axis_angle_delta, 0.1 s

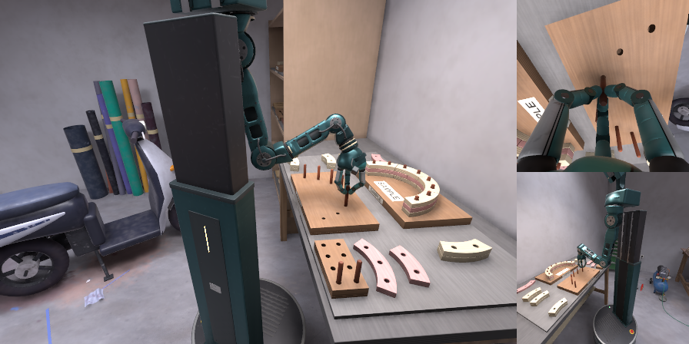R 215 -339 110, 0 0 -100, 23 97 0, 6, tips 0 -11 151, 10 6 151, -10 6 151. Base. Camera -622 -445 573, 79 44 -43, 47 -88 -5

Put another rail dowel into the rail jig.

position: 0.0 0.1 -0.6; rotation: -0.92 -0.07 -0.39 0.1; gripper: 0.6; thumb: 0.0 1.7 -1.0; index: -2.2 -1.3 -1.6; middle: 2.2 -1.3 -1.6
base: 0.0 0.0 0.0
